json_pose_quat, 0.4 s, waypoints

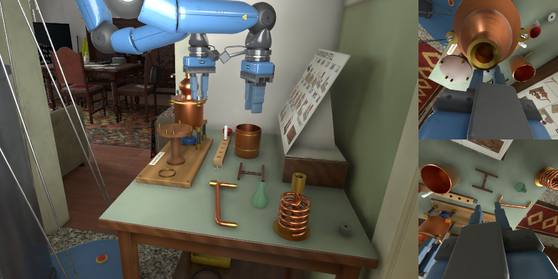R 640 -68 995, 0 -1 -100, 25 -97 1, 30. L 494 102 992, 0 0 -100, 95 32 0, 24. Base. Camera 473 -802 1176, 6 93 -35, 100 -6 2
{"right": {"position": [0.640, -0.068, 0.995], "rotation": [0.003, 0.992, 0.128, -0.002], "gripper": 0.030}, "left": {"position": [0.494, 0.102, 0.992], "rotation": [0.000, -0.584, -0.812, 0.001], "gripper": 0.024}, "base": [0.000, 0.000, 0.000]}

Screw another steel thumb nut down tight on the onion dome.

{"right": {"position": [0.640, -0.068, 0.994]}, "left": {"position": [0.494, 0.102, 0.990], "rotation": [0.000, -0.879, -0.477, 0.001], "gripper": 0.000}}
